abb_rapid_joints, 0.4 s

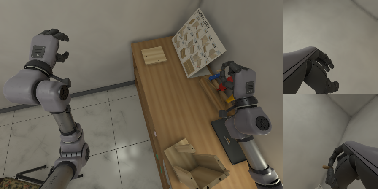R joints -12 43 122 -46 -13 91, 516 -321 1201, 88 18 -43, 44 -1 90, 0, tips 16 37 109, 21 54 110, 5 45 65, -12 42 57, -28 39 52. L joints 23 8 131 5 -69 0, 581 294 1251, 74 4 -67, -67 9 -73, 36, tips 15 -21 124, 23 -73 125, 5 -72 125, -13 -73 122, -33 -73 109. Torso joints 519. Base. Head 0 66. Camera 220 0 1609, 41 0 -91, 0 -100 0
T_ROB_R: MoveAbsJ [-11.7,43.1,121.7,-45.8,-12.9,91.3], vmax, fine, tool0;
T_ROB_R: g_MoveTo 0.0;
T_ROB_R: Set_thumb [15.7,37.3,108.5];
T_ROB_R: Set_index [21.4,53.5,109.7];
T_ROB_R: Set_middle [5.0,45.0,64.8];
T_ROB_R: Set_ring [-11.7,42.4,57.1];
T_ROB_R: Set_little [-27.6,39.5,52.2];
T_ROB_L: MoveAbsJ [22.8,8.4,130.7,5.4,-68.6,-0.2], vmax, fine, tool0;
T_ROB_L: g_MoveTo 36.2;
T_ROB_L: Set_thumb [15.2,-21.3,124.0];
T_ROB_L: Set_index [22.8,-72.6,125.2];
T_ROB_L: Set_middle [5.0,-72.4,125.3];
T_ROB_L: Set_ring [-13.1,-73.1,121.6];
T_ROB_L: Set_little [-33.5,-72.9,109.3];
Set_torso [518.7];
Set_base [0.0,0.0,0.0];
Set_head [0.0,65.9];

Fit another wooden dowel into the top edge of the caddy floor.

T_ROB_R: MoveAbsJ [-9.9,42.7,121.3,-47.8,-2.1,85.4], vmax, fine, tool0;
T_ROB_R: Set_thumb [16.9,41.4,107.1];
T_ROB_R: Set_index [21.4,48.6,106.7];
T_ROB_R: Set_middle [5.0,45.0,64.7];
T_ROB_R: Set_ring [-11.6,42.4,57.1];
T_ROB_R: Set_little [-27.4,39.5,52.2];
T_ROB_L: MoveAbsJ [22.8,8.4,130.7,5.4,-68.5,-0.3], vmax, fine, tool0;
T_ROB_L: g_MoveTo 36.4;
T_ROB_L: Set_thumb [14.7,-20.5,124.8];
T_ROB_L: Set_index [23.1,-72.5,124.7];
T_ROB_L: Set_middle [5.0,-72.9,125.5];
T_ROB_L: Set_ring [-13.3,-73.1,121.6];
T_ROB_L: Set_little [-33.8,-73.0,109.3];
Set_base [-0.2,0.0,0.0];
